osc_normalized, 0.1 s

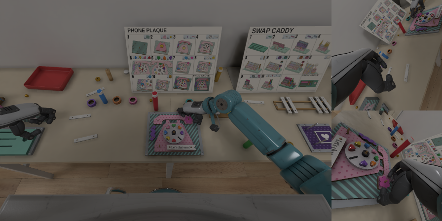R 457 -105 796, 1 1 -100, 50 86 1, 23, tips 16 20 107, 16 74 108, 6 43 72. L 338 387 953, 0 0 -100, -87 50 -1, 13, tips 17 -27 106, 18 -67 108, 6 -44 74. Base. Head 0 57. Camera 125 0 1388, 54 0 -84, 0 -100 0

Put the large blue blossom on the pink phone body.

[0.017, -0.018, 0.060, 0.000, 0.000, 0.000, 0.42, 0.000, -0.022, 0.000, 0.000, 0.019, 0.000, 0.000, 0.000, 0.000, 0.000, 0.000, 0.000, 0.000, 0.000, 0.000, 0.73, 0.000, 0.000, 0.000, 0.000, 0.000, 0.000, 0.000, 0.000, 0.000, 0.000, 0.000, 0.000, 0.000, 0.000]
